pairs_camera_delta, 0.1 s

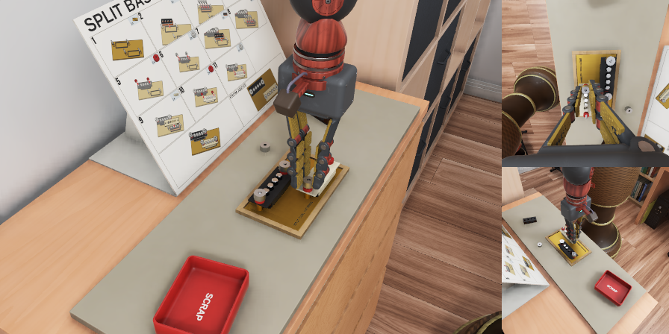R 87 9 759, 2 77 63, -87 -30 39, 15. Camera 1335, 0 -77 -63

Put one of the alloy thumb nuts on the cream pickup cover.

position x=-1 y=+1 z=+0 rotation rx=+0.2 ry=+22.6 rz=+19.0 grip=-6
